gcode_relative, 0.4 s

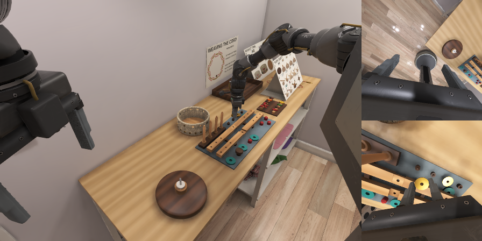R 364 -674 880, 0 0 -100, 19 -98 0, 34. L 587 235 1352, 0 0 -100, 0 -100 0, 110. Camera 367 357 1552, 25 -78 -58, -96 -28 -5

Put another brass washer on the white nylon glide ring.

T1 G91 G1 X7.9 Y94.3 Z10.3 A0.2 B0.0 C-0.5 S0.5
T2 G91 G1 X-0.1 Y0.1 Z0.0
